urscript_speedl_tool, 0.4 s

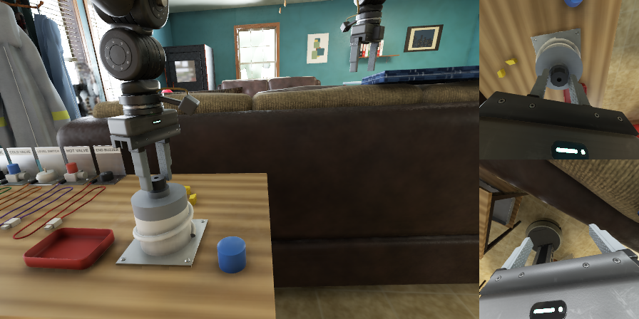R 400 -4 825, 0 100 0, 77 0 64, 110. L -162 173 402, 0 100 0, -45 0 -89, 39. Camera 311, -2 33 94, 100 5 0

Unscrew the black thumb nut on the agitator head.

speedl(in_tool([0.000, 0.000, 0.000, 0.00, 0.00, 0.00]), a=5) # right
rq_move(0) # right
speedl(in_tool([0.000, 0.000, 0.000, 0.00, 0.00, 0.85]), a=5) # left
rq_move(165) # left
